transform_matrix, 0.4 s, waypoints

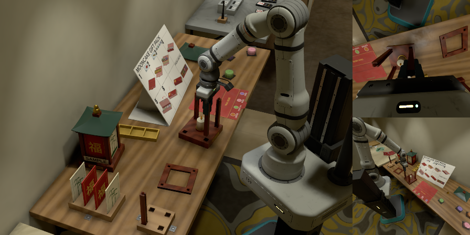R 145 -336 184, 0 1 -100, 90 43 0, 15. Base. Camera 1015 732 1242, -44 -65 -62, -83 56 1
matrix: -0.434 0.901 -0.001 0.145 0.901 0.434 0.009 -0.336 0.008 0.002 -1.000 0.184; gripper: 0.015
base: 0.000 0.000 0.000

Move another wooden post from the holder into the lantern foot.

matrix: -0.442 0.897 -0.009 0.143 0.897 0.442 0.014 -0.336 0.016 -0.002 -1.000 0.171; gripper: 0.000
